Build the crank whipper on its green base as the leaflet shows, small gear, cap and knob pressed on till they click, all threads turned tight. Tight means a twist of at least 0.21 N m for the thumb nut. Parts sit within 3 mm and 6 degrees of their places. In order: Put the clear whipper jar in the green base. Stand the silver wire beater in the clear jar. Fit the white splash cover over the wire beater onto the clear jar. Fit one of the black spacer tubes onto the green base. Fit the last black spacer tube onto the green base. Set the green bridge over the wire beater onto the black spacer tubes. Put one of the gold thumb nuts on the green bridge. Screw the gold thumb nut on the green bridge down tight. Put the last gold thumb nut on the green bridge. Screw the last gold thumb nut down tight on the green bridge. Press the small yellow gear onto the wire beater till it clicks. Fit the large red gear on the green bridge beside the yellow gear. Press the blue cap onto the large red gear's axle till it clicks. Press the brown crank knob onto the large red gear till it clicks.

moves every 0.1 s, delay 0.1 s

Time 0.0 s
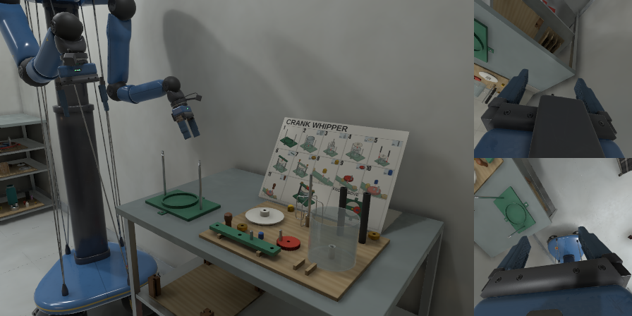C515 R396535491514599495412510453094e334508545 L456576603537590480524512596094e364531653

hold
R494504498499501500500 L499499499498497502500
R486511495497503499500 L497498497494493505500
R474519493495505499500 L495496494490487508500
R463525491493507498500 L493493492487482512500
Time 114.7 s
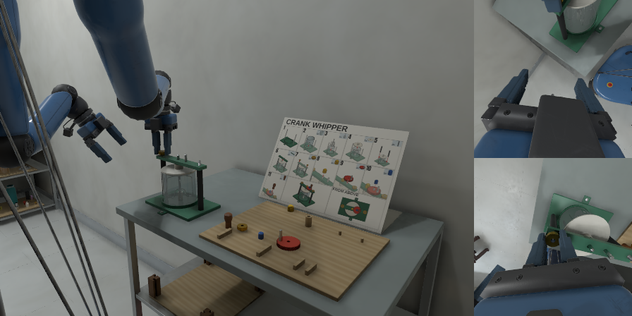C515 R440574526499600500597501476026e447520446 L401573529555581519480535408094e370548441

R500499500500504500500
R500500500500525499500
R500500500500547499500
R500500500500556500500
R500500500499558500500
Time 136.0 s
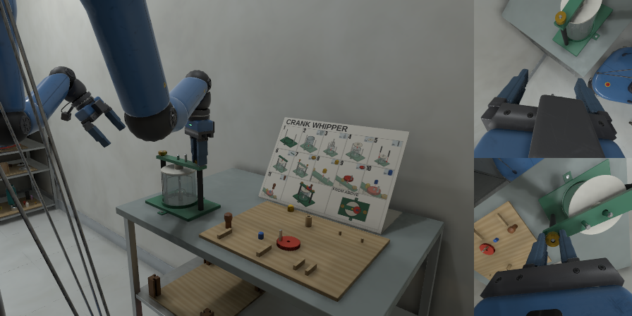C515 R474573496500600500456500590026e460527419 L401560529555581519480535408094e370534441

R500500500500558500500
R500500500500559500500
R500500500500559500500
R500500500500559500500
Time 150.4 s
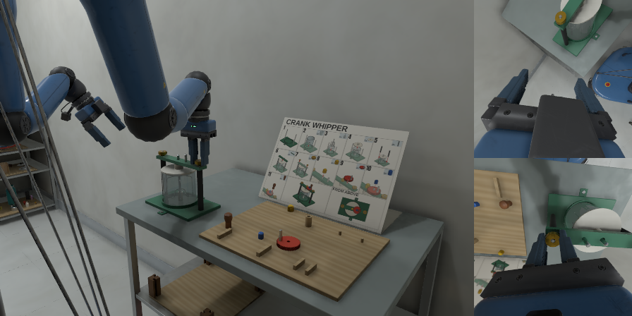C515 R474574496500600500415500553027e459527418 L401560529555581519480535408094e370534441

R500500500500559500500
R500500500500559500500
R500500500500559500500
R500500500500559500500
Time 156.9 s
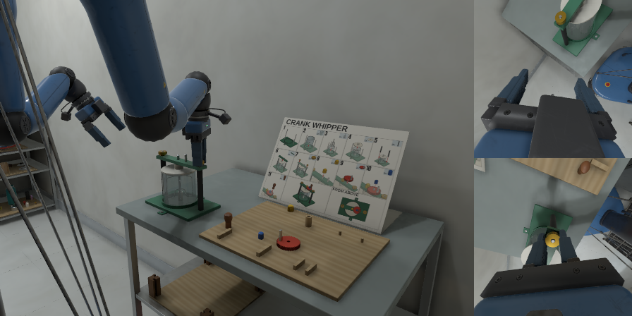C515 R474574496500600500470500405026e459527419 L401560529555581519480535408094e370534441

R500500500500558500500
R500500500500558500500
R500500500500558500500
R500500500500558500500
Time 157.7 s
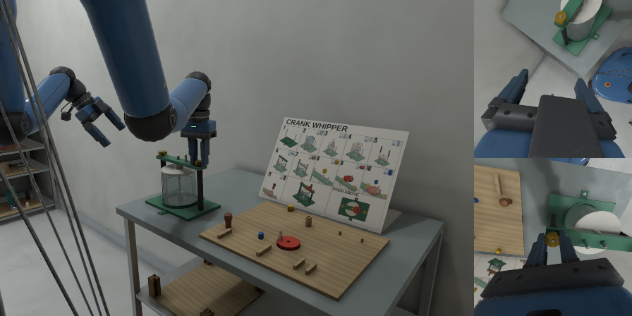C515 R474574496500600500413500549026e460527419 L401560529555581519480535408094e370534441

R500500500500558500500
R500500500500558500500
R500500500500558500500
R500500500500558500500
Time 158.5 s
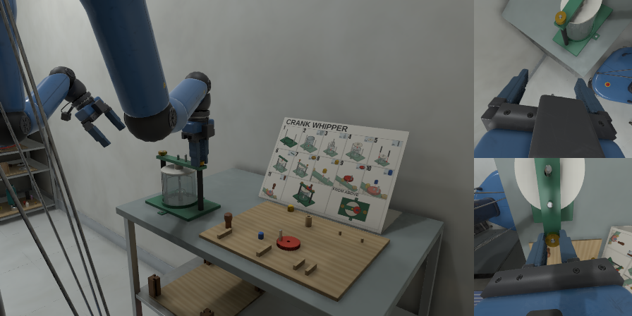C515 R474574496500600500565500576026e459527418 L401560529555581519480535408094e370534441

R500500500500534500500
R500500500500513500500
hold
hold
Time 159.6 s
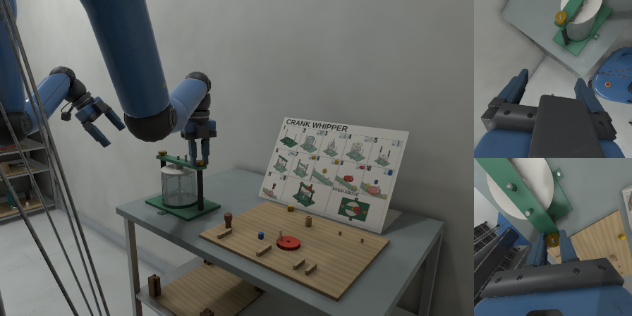C515 R474574496500600500593500536027e459527418 L401560529555581519480535408094e370534442

R500500500500510500500
hold
hold
hold
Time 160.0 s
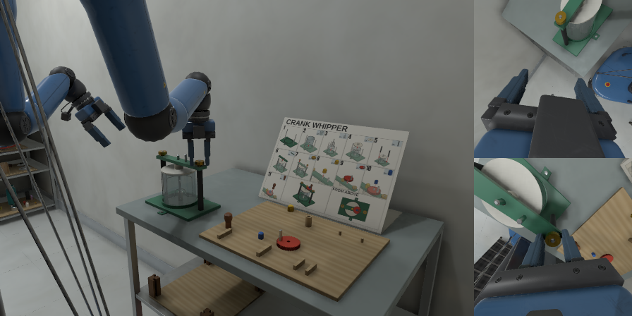C515 R474575496500600500599500514040e460527419 L401560529555581519480535408094e370534441

hold
hold
R500489500
R502479500501501500500
R509477499504504500500
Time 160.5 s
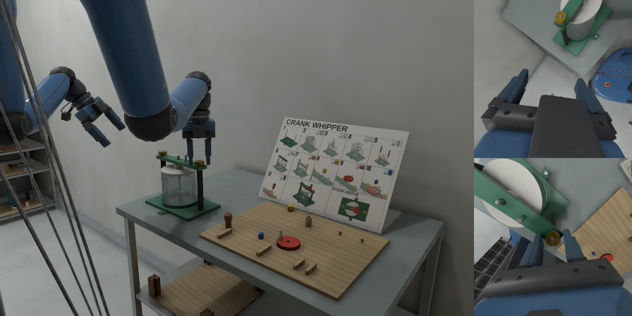C515 R474573496500600500599500514040e460527419 L401560529555581519480535408094e370534441

R518481496506508500500
R531490493508511500500
R543500491510512500500
R549509490510513500500
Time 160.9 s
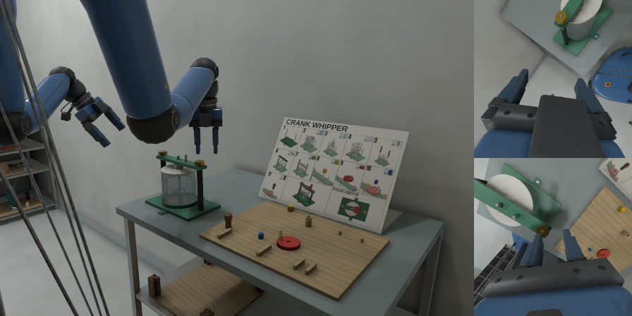C515 R482565495500600509600499503040e462528415 L401560529555581519480535408094e370534442

R549515490510513499500
R548519491510512498500
R547521492510512498500
R546522493509512498500
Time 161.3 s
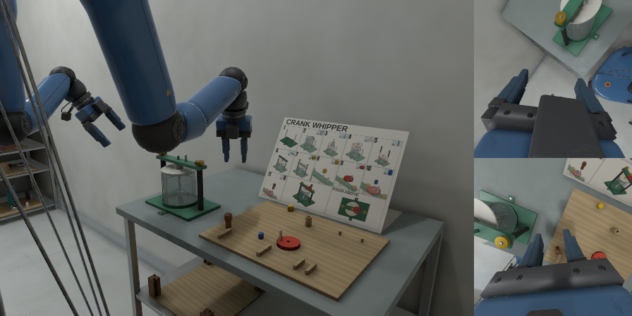C515 R504571491504597524599500483040e466530407 L401560529555581519480535408094e370534442

R546524493508511497500
R545527495509511496500
R544529497509511496500
R541532500508510496500
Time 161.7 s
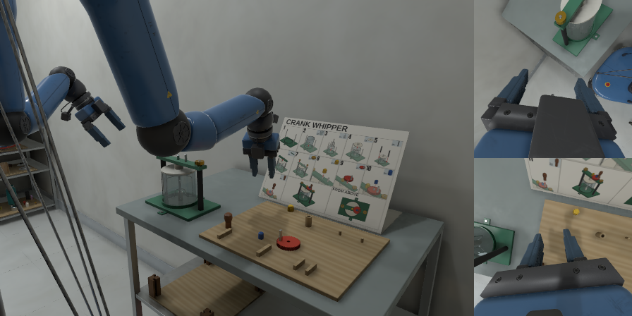C515 R524582488512593535594500466040e469531404 L401560529555581519480535408094e370534442

R536532503507510496500
R525528505505508497500
R515521507503505498500
R506512505
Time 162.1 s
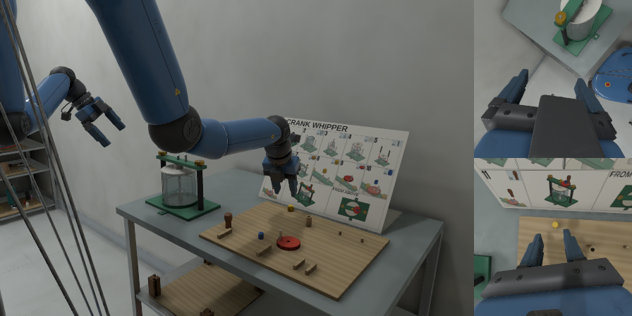C515 R540595489522588542588500453040e474529406 L401560529555581519480535408094e370534441

R501503502501500499500
hold
R499500500
R500501501
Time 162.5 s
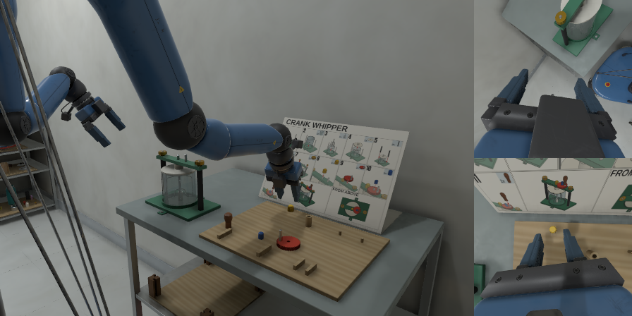C515 R542598490524587543587500451040e476528407 L401560529555581519480535408094e370534441

R502508505
R504517509
R506522511
R506522511
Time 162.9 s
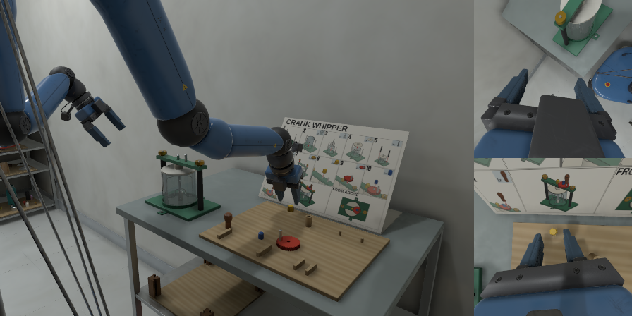C515 R543602492524587543587500452040e478526410 L401560529555581519480535408094e370534441

R504515508
R502507504
hold
hold
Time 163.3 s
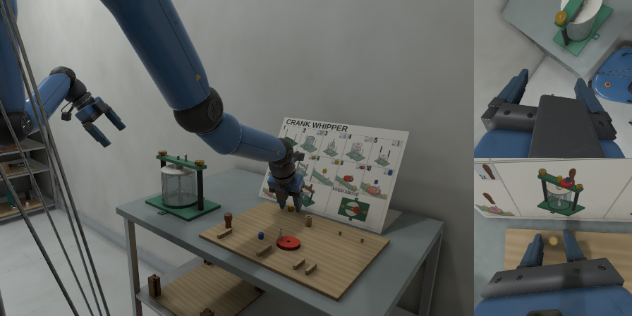C515 R545609496524587543587500451040e483522417 L401560529555581519480535408094e370534441

R499500499500500500460
hold
hold
hold
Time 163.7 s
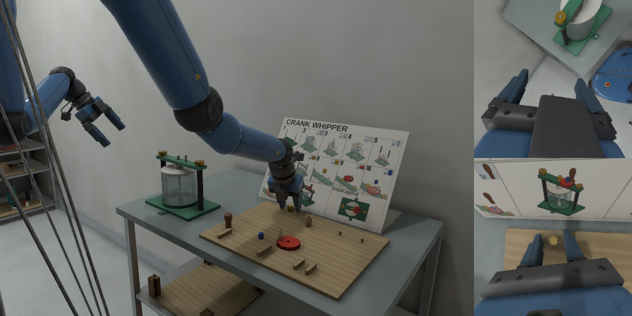C515 R544609496524587543587500451037e483522417 L401560529555581519480535408094e370534441

hold
hold
hold
hold
R500489500500499500500
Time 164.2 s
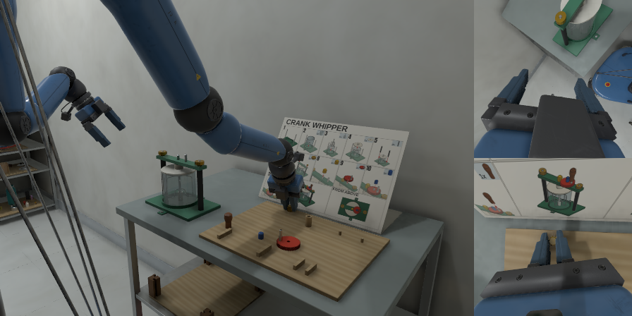C515 R544609496524587543587500451016e483522417 L401560529555581519480535408094e370534441

R497478501500498500500
R486469503500495500500
R474464505500492500500
R466464508500491500500
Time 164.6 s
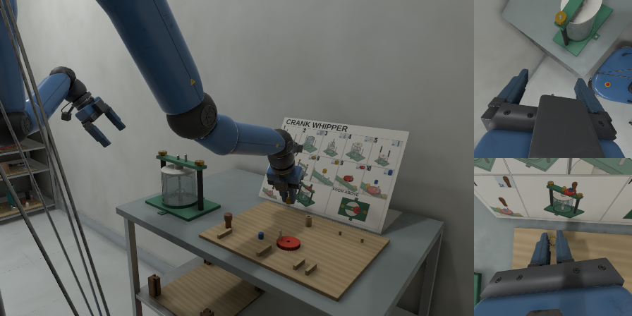C515 R542601497522587544589500455016e479525413 L401560529555581519480535408094e370534442

R461467509500490500500
R457470510500490500500
R456473510500490501500
R455475511500490501500
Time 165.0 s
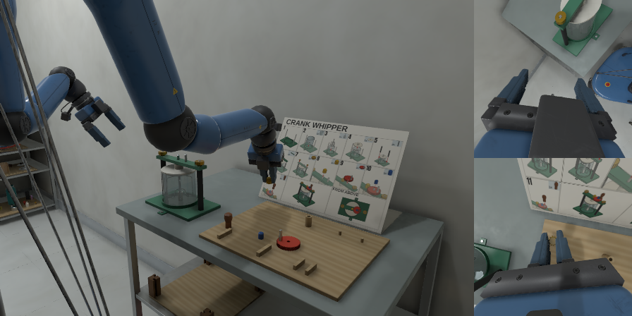C515 R525586500516587547595499468016e470529407 L401560529555581519480535408094e370534442

R454476511500490500500
R453477510500490500500
R453478510500491500500
R453480510500491501500
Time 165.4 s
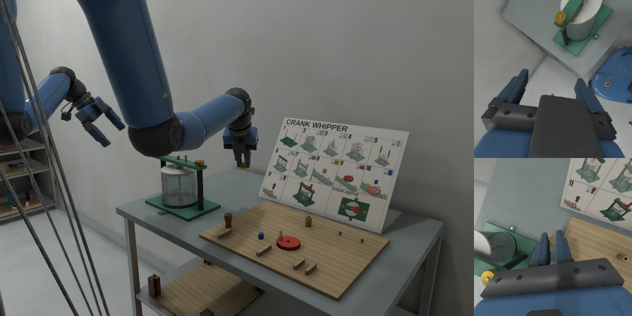C515 R505575504509587549598499482016e464531404 L401560529555581519480535408094e370534442

R453481511500490501500
R452482511500489500500
R451483511500489500500
R451486511500489501500
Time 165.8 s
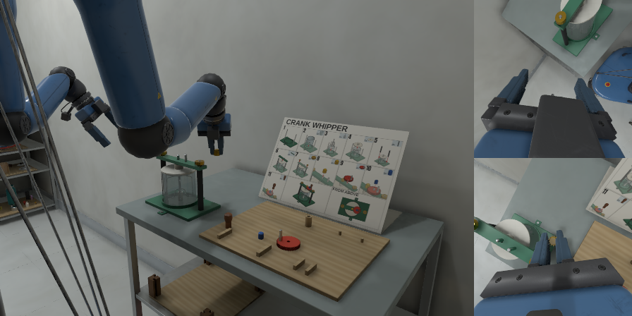C515 R484567509502587549600499497016e460532405 L401560529555581519480535408094e370534441

R451489510500489501500
R454496509500489501500
R460504508500490500500
R473511505500492500500
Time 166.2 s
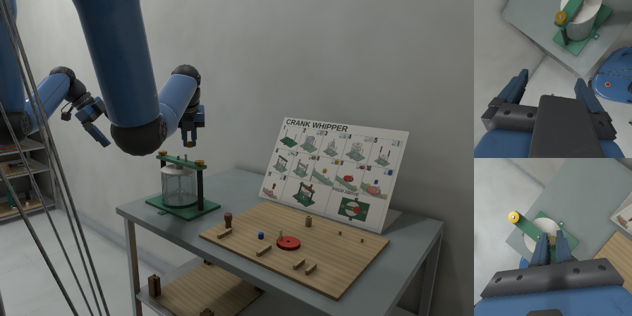C515 R463562513493587549599500514016e456531408 L401560529555581519480535408094e370534441

R487514502500494501500
R496510501
hold
hold
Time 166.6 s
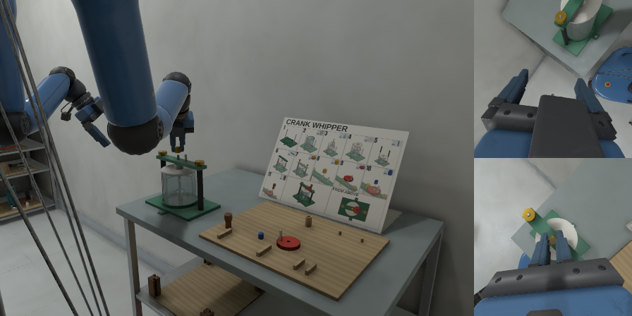C515 R455567514489587548597500523016e455531408 L401560529555581519480535408094e370534441

hold
hold
hold
R500501500
R500503499501500500500
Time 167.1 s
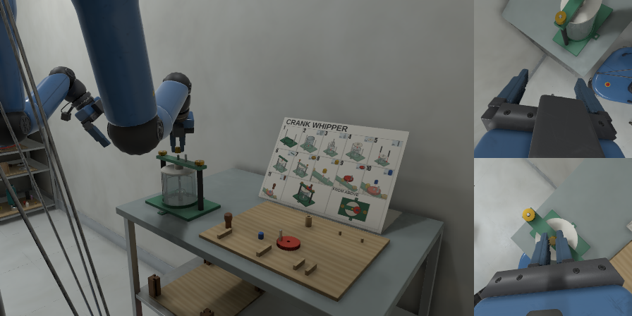C515 R455567514489587548597500523016e455531408 L401560529555581519480535408094e370534441

R500505499
R500506500
R499507500
R499508500
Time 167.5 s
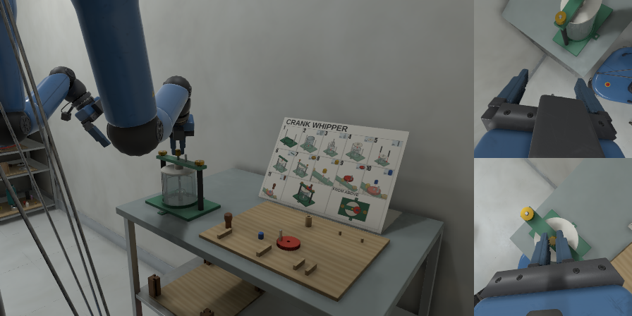C515 R455569514489587548597500523016e455531407 L401560529555581519480535408094e370534441

R500508499
R500506499
R500503500
hold
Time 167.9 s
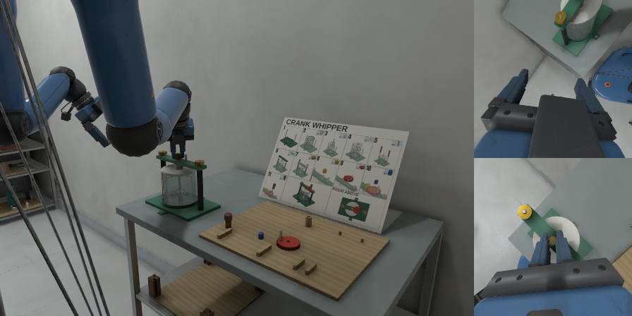C515 R455572514489587549597500523016e455531407 L401560529555581519480535408094e370534441

hold
R500505500
R500507500
R500509499
R500511499
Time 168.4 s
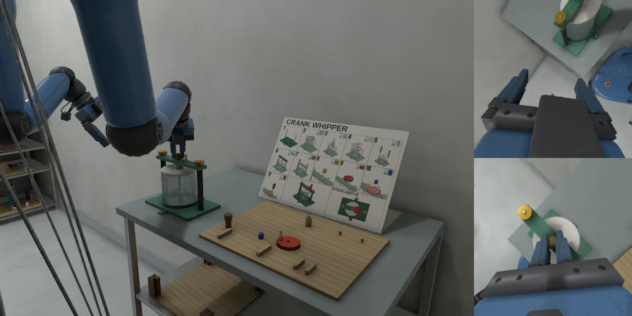C515 R455572515489586549597500523016e455531407 L401560529555581519480535408094e370534441

R500512499
R500513499
hold
hold
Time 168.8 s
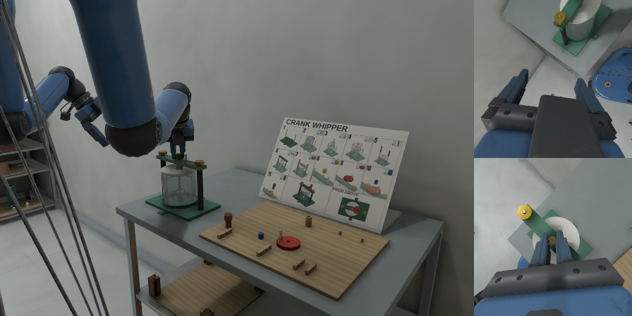C515 R455572514489586550597500523016e455531407 L401560529555581519480535408094e370534441

hold
R500508499
R500503499
R500499500
R499495501
R499494500
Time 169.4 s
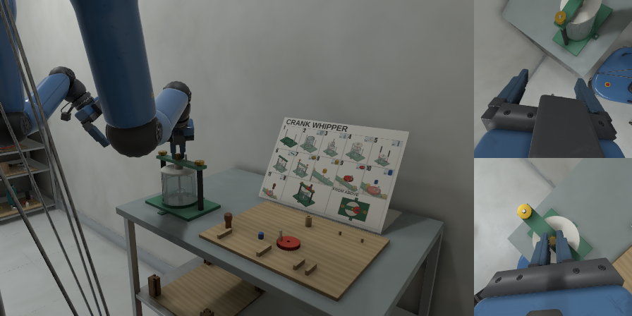C515 R455572514489587549597500523016e455532407 L401560529555581519480535408094e370535441

hold
hold
hold
hold
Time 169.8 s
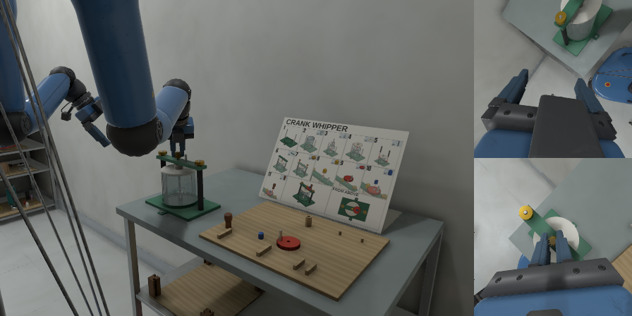C515 R455571514489587548597500523016e455531407 L401560529555581519480535408094e370535442

R500503501
R500505500500500500517
R500503500
hold
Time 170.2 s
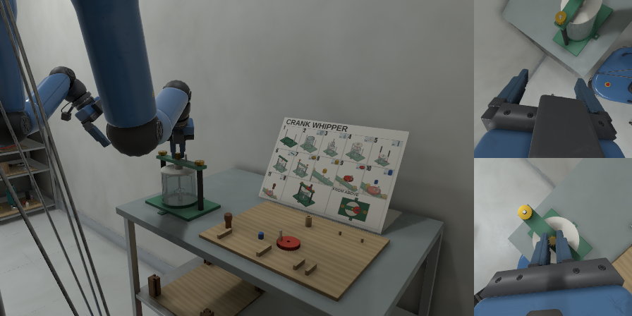C515 R455572514489587548597500523016e455531407 L401560529555581519480535408094e370534442

hold
hold
hold
R501491494499499500500
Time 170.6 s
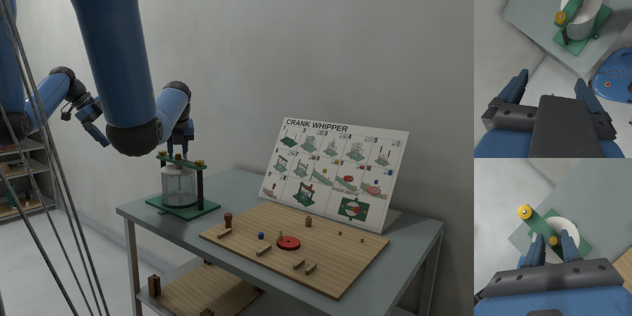C515 R455572514489587549597500523033e455531407 L401560529555581519480535408094e370534441

R504482487499498500500
R514481478497495499500
R524484469494492498540
R532491463493489498540
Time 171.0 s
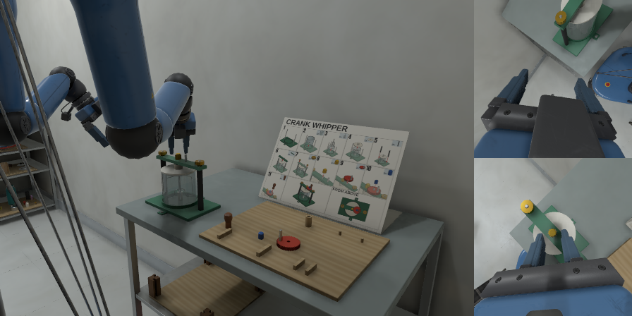C515 R458567509488588546596500527033e455532404 L401560529555581519480535408094e370534442

R538498461493488498540
R540504462493488497540
R541508463493488497540
R542510463493488497531
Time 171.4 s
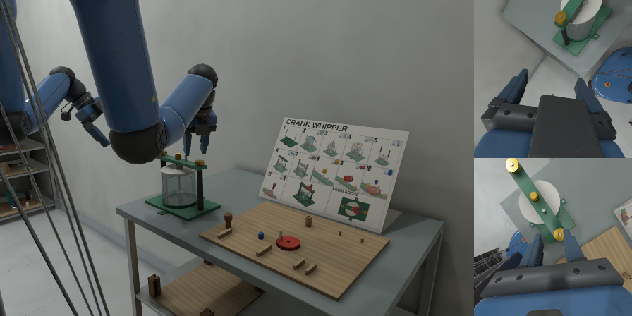C515 R473565493484592535590500543047e458533399 L401560529555581519480535408094e370534441

R542511463493489496500
R542513464493489496500
R542515465494489496500
R543516465494489495500
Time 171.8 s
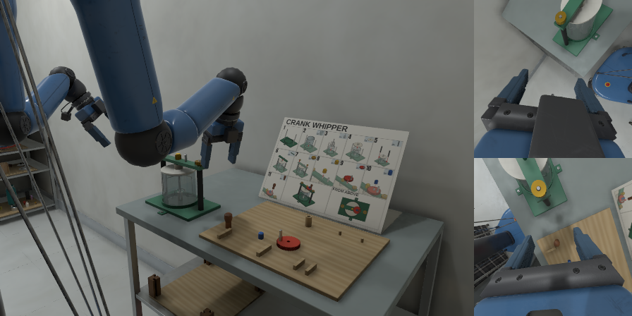C515 R492569477484596523582500558078e462533397 L401560529555581519480535408094e370534442

R543517465494489494500
R542518466494489495500
R541519467494488495500
R541521468495488494500
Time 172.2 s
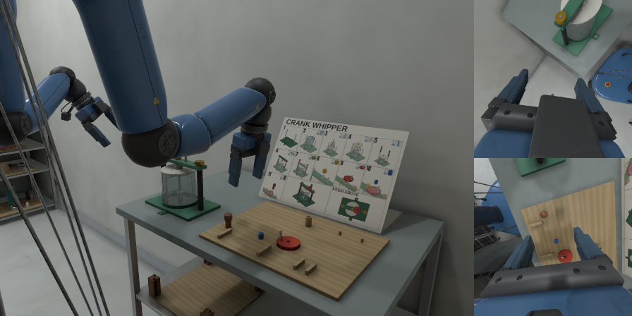C515 R510577462487598512571500571078e465533396 L401560529555581519480535408094e370534441

R540524469495489493500
R538529470495489493500
R535532473496489494500
R524530482497491495500
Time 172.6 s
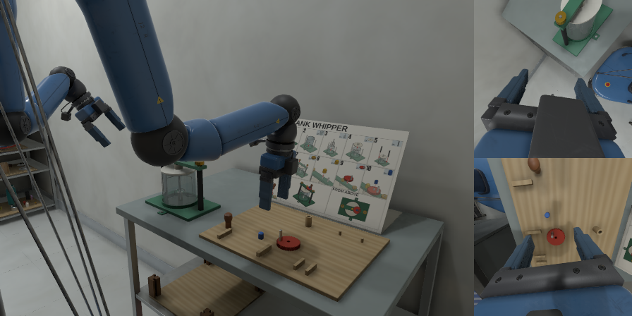C515 R528588448495600504557500582078e469532395 L401560529555581519480535408094e370534441

R513524491498494496500
R505514497499497497500
R501504499
hold
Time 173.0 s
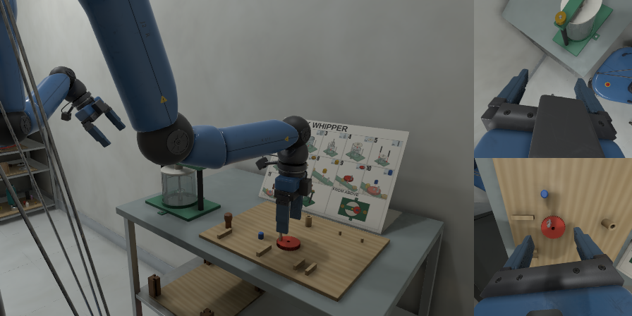C515 R535598443500600500549500587078e471532395 L401560529555581519480535408094e370534441

hold
R500510500
R500521500
R500526500
